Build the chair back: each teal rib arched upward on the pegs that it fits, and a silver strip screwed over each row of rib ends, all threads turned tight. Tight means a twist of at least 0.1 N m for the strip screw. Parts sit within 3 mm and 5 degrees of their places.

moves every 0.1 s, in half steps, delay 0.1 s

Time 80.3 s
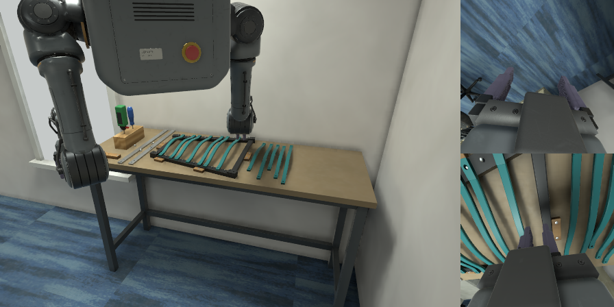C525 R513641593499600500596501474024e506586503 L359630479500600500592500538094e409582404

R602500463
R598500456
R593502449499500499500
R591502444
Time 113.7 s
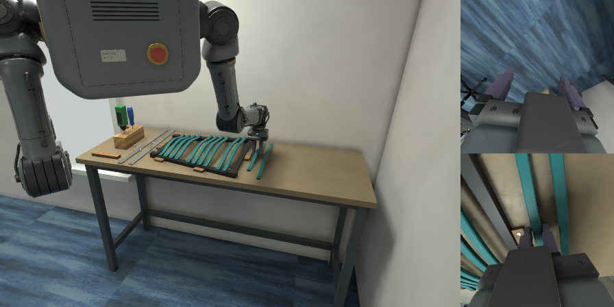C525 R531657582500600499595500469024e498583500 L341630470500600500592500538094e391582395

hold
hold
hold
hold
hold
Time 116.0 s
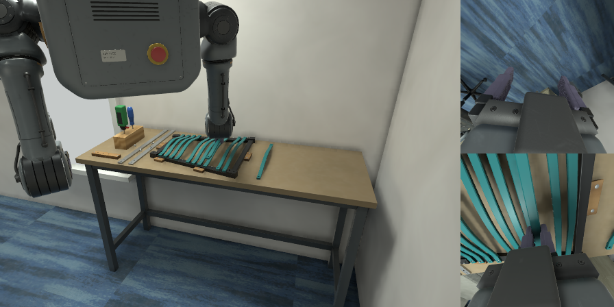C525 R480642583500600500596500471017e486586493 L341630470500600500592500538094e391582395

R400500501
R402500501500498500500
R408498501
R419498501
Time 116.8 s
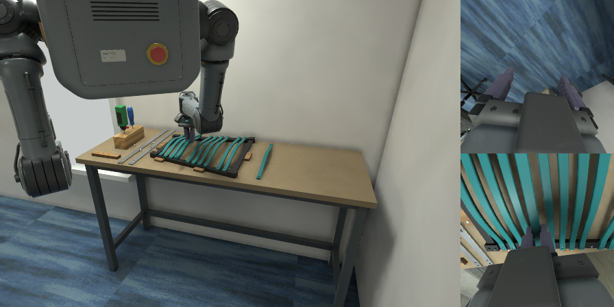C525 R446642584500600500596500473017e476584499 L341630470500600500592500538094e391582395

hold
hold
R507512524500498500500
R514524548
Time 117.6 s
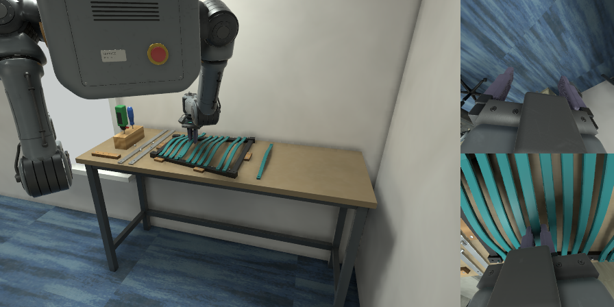C525 R449647595500600500597500474017e473579510 L341630470500600500592500538094e391582395

R501524504
R500518500
hold
R500504500
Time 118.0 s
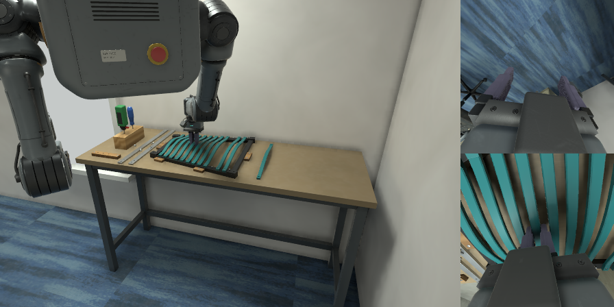C525 R449652597500600500596500474017e472577512 L341630470500600500592500538094e391582395

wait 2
R501504499500498500510
R501504499500498500507
hold
R500504497
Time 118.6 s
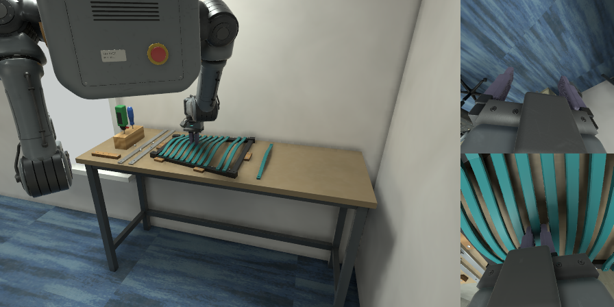C525 R449652598500600500597500474017e472577512 L341630470500600500592500538094e391582395

hold
hold
hold
hold
R503464500
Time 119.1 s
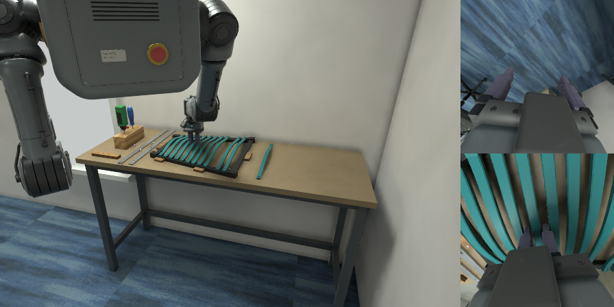C525 R449653597500600500597500474024e472577512 L341630470500600500592500538094e391582395

R513434499
R548446494
R585472489
R602488486499502501500
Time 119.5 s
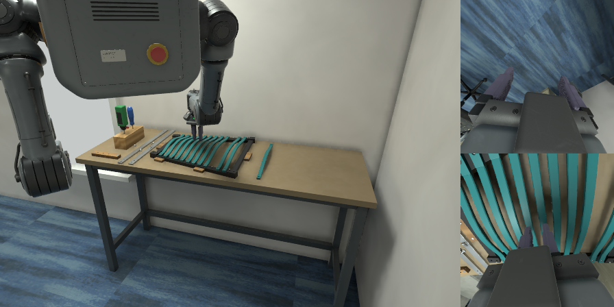C525 R457642596500600500597500475024e476580509 L341630470500600500592500538094e391582395

R603496485
R602500486
R603502485
R603500479
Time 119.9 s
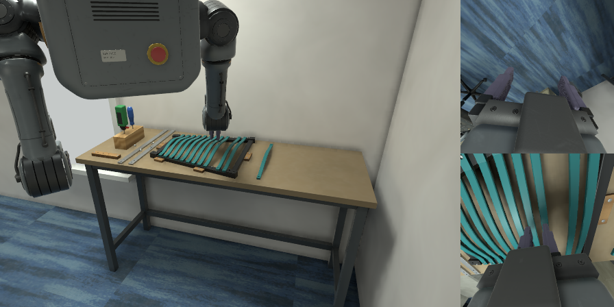C525 R480641593499600500597501474024e483583503 L341630470500600500592500538094e391582395

R600500473
R598502465
R595502456
R589500448
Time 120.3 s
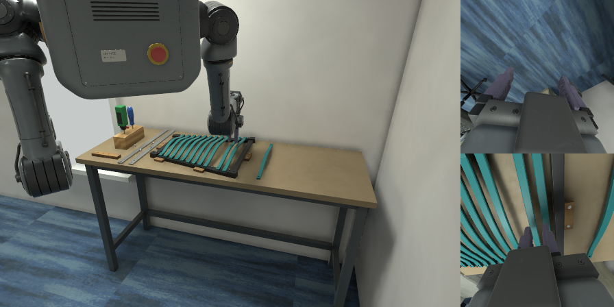C525 R502641586499600500597501474024e489585497 L341630470500600500592500538094e391582395

R584500439
R577500432
R574500427500502497500
R569502422
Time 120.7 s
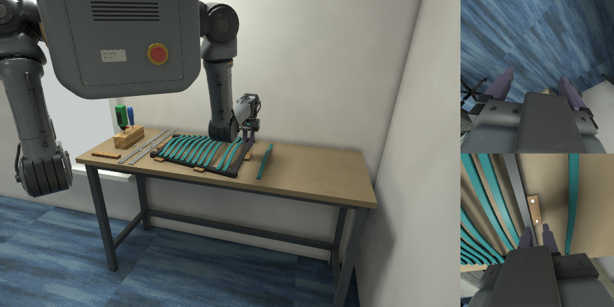C525 R520641572499600500596501474024e491587487 L341630470500600500592500538094e391582395

R564502420
R551500424
R540500435
R521500462
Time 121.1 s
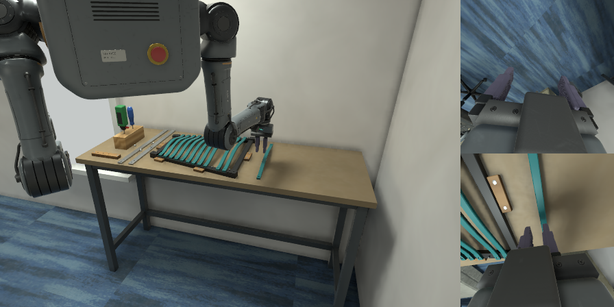C525 R533641554500600500596500473024e489589476 L341630470500600500592500538094e391582395

hold
hold
hold
R507498524507500499500
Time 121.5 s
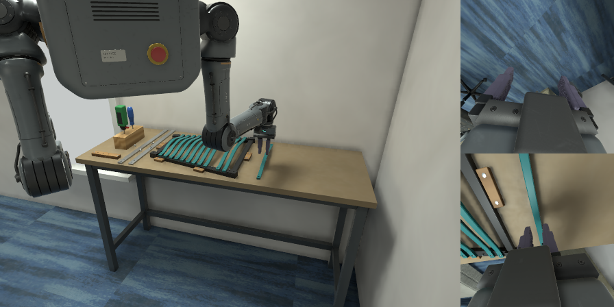C525 R535641551500600500596500473024e488589474 L341630470500600500592500538094e391582395

R514496551514500497500
R518492569520500494500
R520492574524500493500
R517494568523500494500
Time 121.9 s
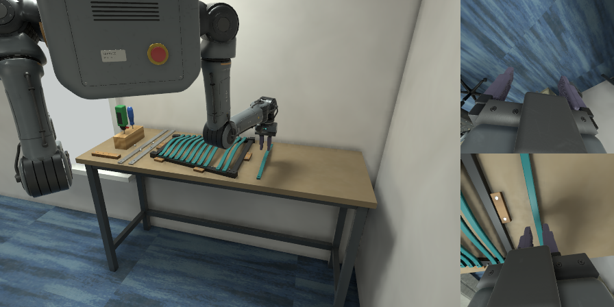C525 R538640563503599512596500473024e488589479 L341630470500600500592500538094e391582395

R514494557518500496500
R510494538513500496500
R506496517
hold
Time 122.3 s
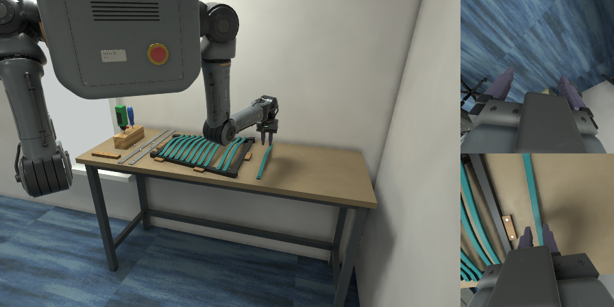C525 R541639573506597523596500473024e488588485 L341630470500600500592500538094e391582395

hold
hold
R497522497487500504500
R496544493473500507500
R499552493470500507500
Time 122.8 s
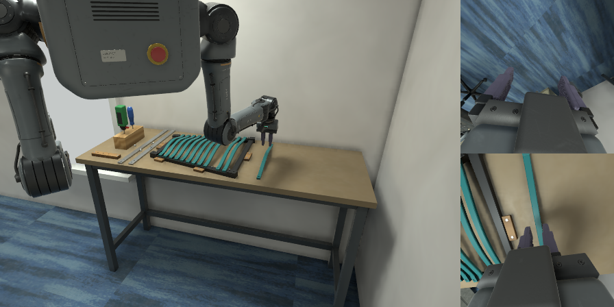C525 R541641573505598520596501473024e490588486 L341630470500600500592500538094e391582395

R500552492473500507500
R499552493482500504500
R499548499
R500530500
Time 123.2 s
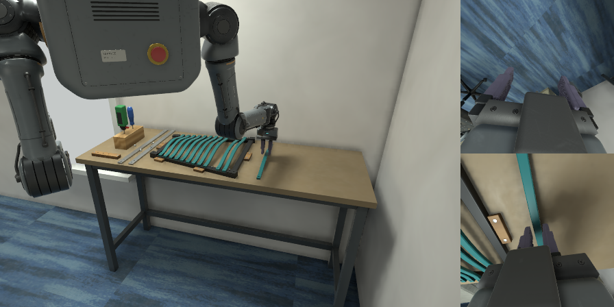C525 R541653572500600500596500473024e498586493 L341630470500600500592500538094e391582395

R499510499
hold
R500500500500500500477
hold
hold
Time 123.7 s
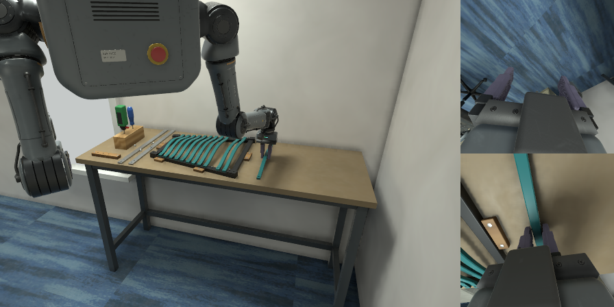C525 R541657572500600500596500473024e498585493 L341630470500600500592500538094e391582395

hold
hold
hold
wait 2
R500468500
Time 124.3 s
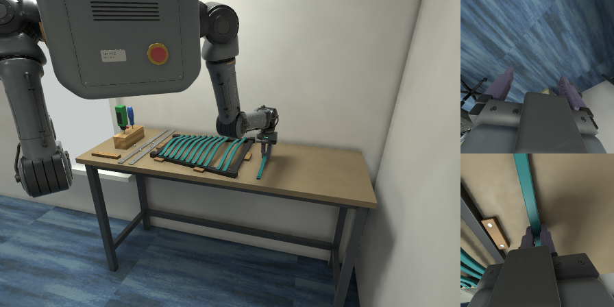C525 R541657572500600500596500473017e498585493 L341630470500600500592500538094e391582395

R496436501
R476428504
R450440507
R425466510
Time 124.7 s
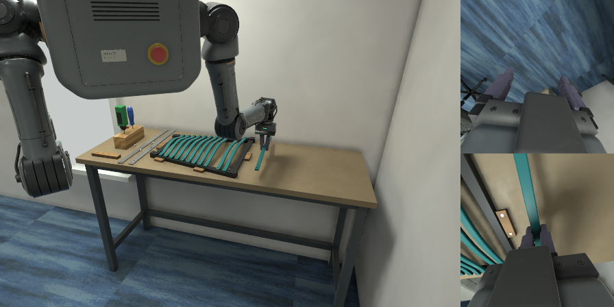C525 R537644572500600500596500473017e497586491 L341630470500600500592500538094e391582395

R409490511
R405500510
R402500507
R404500500501498501500
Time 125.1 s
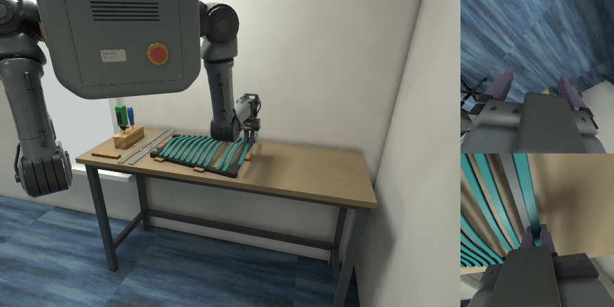C525 R517642575501600500596499473017e493587488 L341630470500600500592500538094e391582395

R404500491
R405500481
R410500474
R418500469
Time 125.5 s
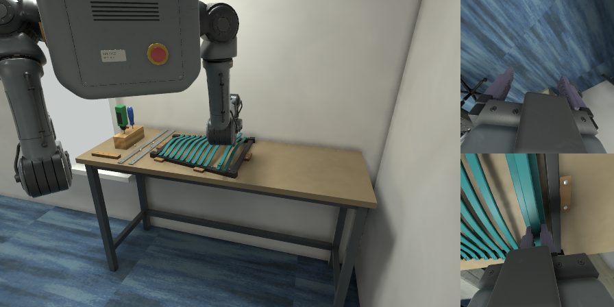C525 R495641572500600500596500474017e489588483 L341630470500600500592500538094e391582395

R431500467
R456500479
R482500490
hold
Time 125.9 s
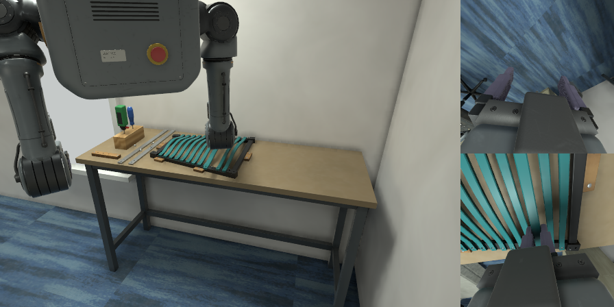C525 R482642566500600500597500474017e488589476 L341630470500600500592500538094e391582395

hold
R500500500
hold
R503502506
R510510533
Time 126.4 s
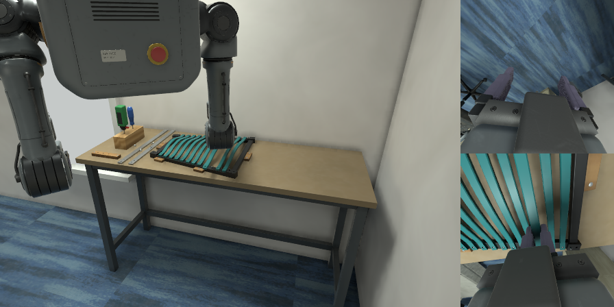C525 R482642566500600500597500474017e488589476 L341630470500600500592500538094e391582395

R517518562
R520522579
R521524578
R515526558
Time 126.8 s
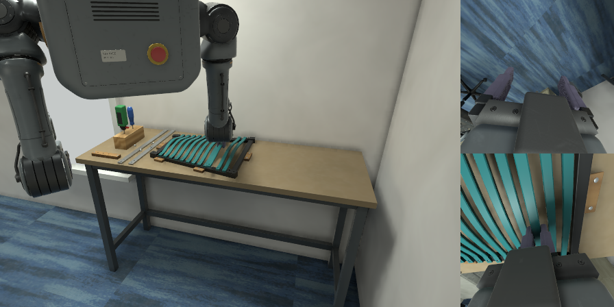C525 R486646580500600500597500474017e487588487 L341630470500600500592500538094e391582395

R511526534
R504526513
R500522503
R500512500
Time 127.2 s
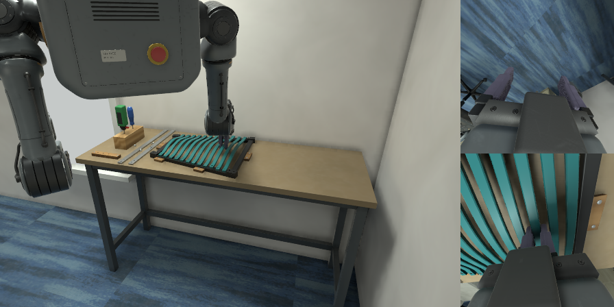C525 R488652587500600500596500474017e486585497 L341630470500600500592500538094e391582395

hold
hold
hold
R499504499500500500510
R499504499500500500507
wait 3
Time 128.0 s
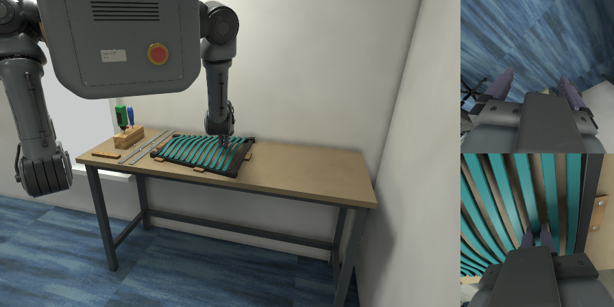C525 R488652587500600500596500474017e486585497 L341630470500600500592500538094e391582395

hold
hold
hold
R501462499 L463508506500500500460
R501428493 L425514510500500500460
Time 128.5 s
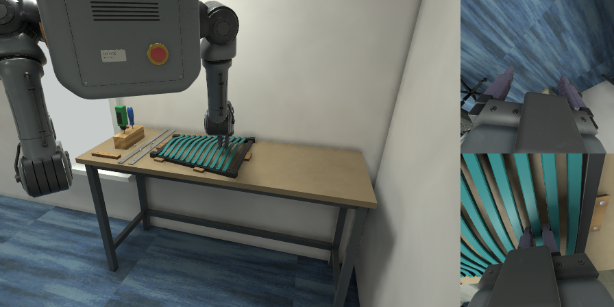C525 R488653587500600500596500474024e486585497 L341630470500600500592500538094e391582395

R506428469 L407520508500500500460
R513444436 L400524496500502500500
R516468408 L398528477500502500460
R519486397e497512401 L402530470499500501467
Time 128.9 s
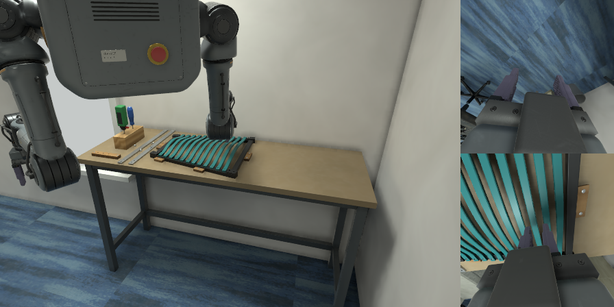C525 R490638580500600501596500474024e488587489 L322635471501600500593499538067e388587410

R520494393e493506397 L411528467500500503500
R520494395 L428522467
R519494405 L460514480
R516496422 L487504493
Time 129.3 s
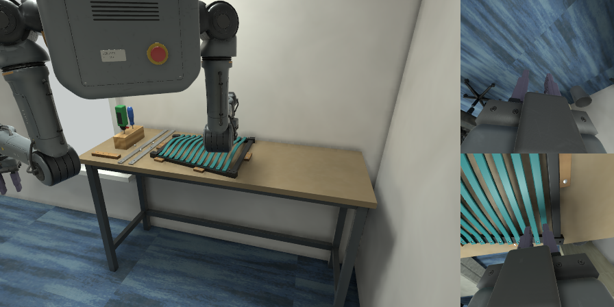C525 R493636557500600501597500474024e487589466 L303641465501600501593499537034e381588420

R510498456
hold
hold
R499500501
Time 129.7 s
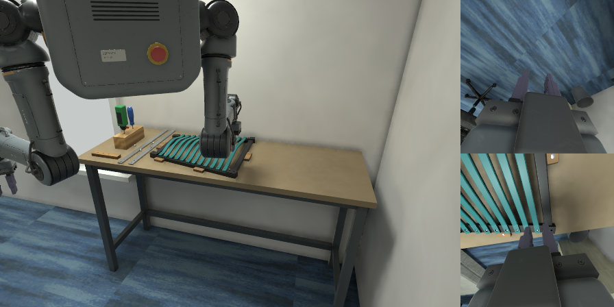C525 R496635546500600501596500474024e486587456 L301641464500600500593500537034e381589420

hold
hold
hold
R500502500
hold
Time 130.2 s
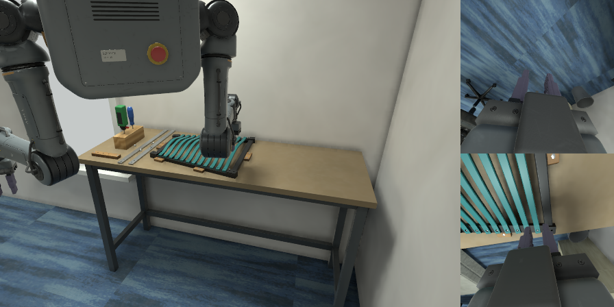C525 R495635546500600500596500474024e486588456 L301641464500600500593500537034e381589420

R499500499
hold
hold
B501499497
B505496488
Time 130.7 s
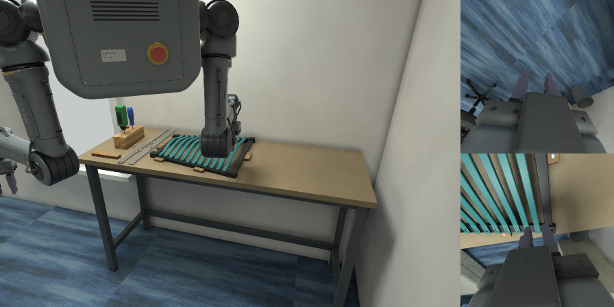C525 R495635546500600500596500474024e486587456 L301641464500600500593500537034e381589420

B511492476
B518488463
B523484452
B526481443
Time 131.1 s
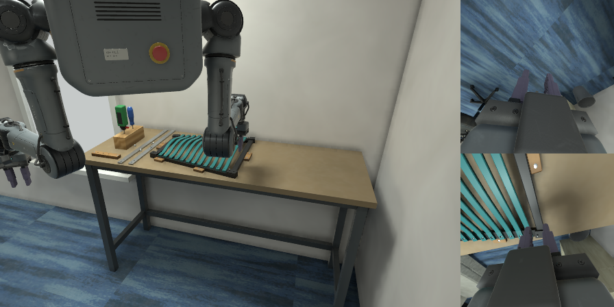C525 R506635547500600500594500465024e489587458 L305641482500600500596500529034e381589429

B529479436
B531477430
B532476427
B533475426
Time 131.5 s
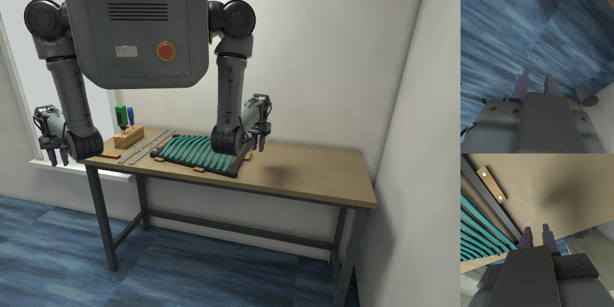C525 R531635546500600500585500447024e495587462 L322641524500600500600500509034e384589455

B533475427
B531477431
B528480438
B525482445
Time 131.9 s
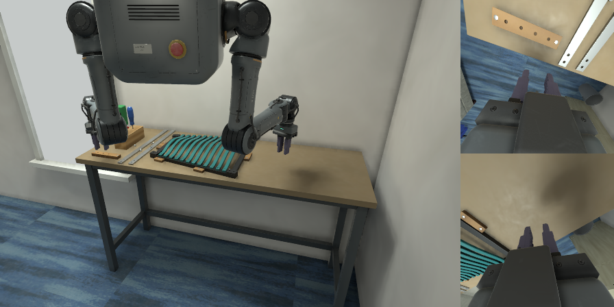C525 R558635539500600501571500429024e504587465 L349641564500600500599500487034e394589483

B520485454
B515489465
B510493478
B505497490
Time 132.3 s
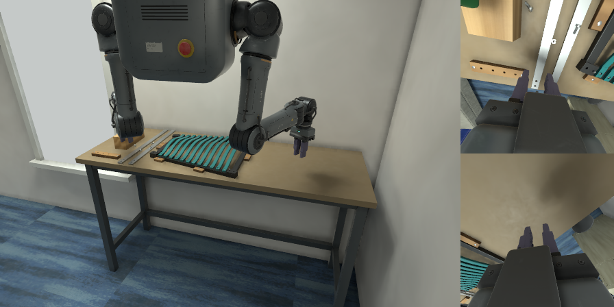C525 R573635532500600500561500421024e510587466 L368641584500600500597500474034e404589500

hold
hold
hold
hold
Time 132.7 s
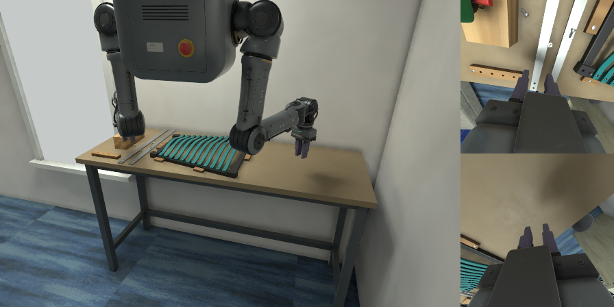C525 R573635531500600500560500420024e511587466 L369641585500600500596500473034e405589501

L510508527
L517516554
L521520572
L525522576
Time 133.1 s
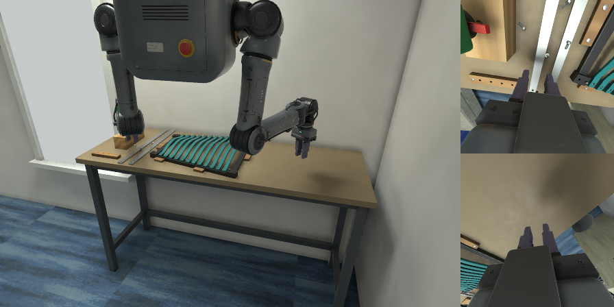C525 R573635531500600500560500420024e511587465 L372644593500600500596500473034e403589506

L527524578
L525526576
L518538555
L510548530
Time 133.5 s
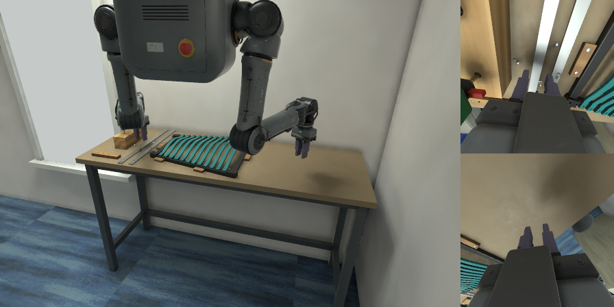C525 R573635531500600500560500420024e511587465 L378650610500600500596500473034e400588520

L504548510
L501538501
L500518500
L500504500
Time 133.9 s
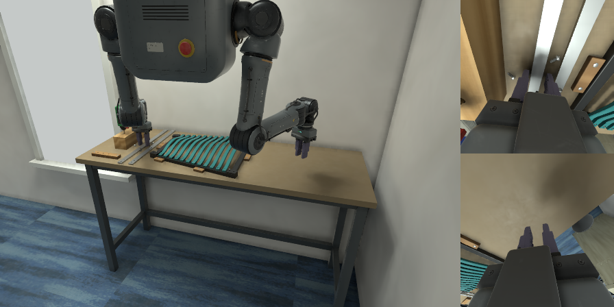C525 R573635531500600500560500420024e511587465 L378659612500600500596500473034e399587525

hold
L500500500500500500466
hold
L500500500
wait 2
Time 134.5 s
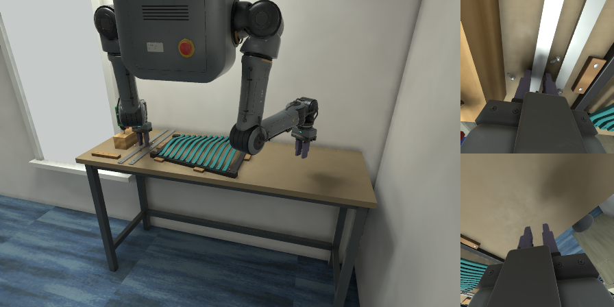C525 R573635531500600500560500420024e511587465 L378659612500600500596500473024e399587525

hold
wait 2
L500464500
L503428497500502500500
L523418492500512500500
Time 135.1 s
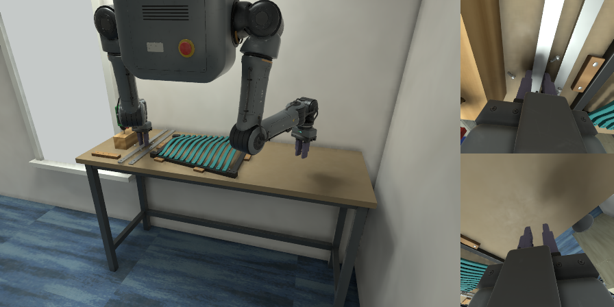C525 R573635531500600500560500420024e511588465 L379656612500600500596500473024e399588525

L544430482500522500500
L564460473500530500500
L572488470500534500500
L574498483500536500500
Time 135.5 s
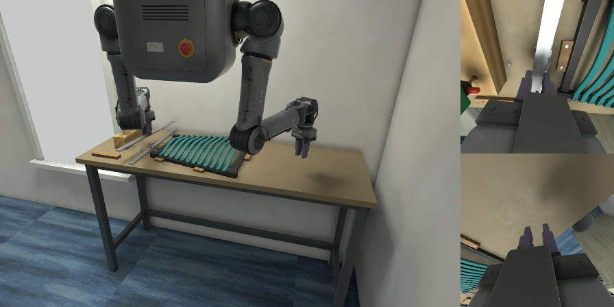C525 R573635531500600500560500420024e511587465 L387642608500600500591500458024e401589518

L574498500500536500500
L571498511501536499500
L566498516500536497500
L565498517499536499500
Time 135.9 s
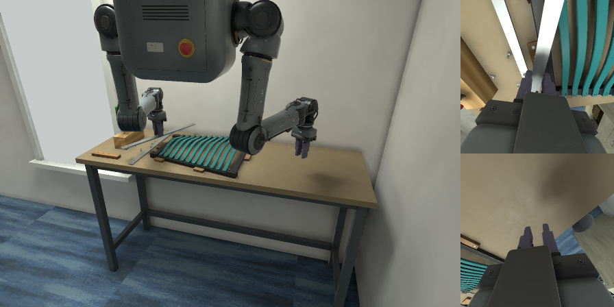C525 R573635531500600500560500420024e511587465 L404642606499600501576501435024e402589515

L564498521500536500500
L562498523500536500500
L564498524501536499500
L562498526501534499500
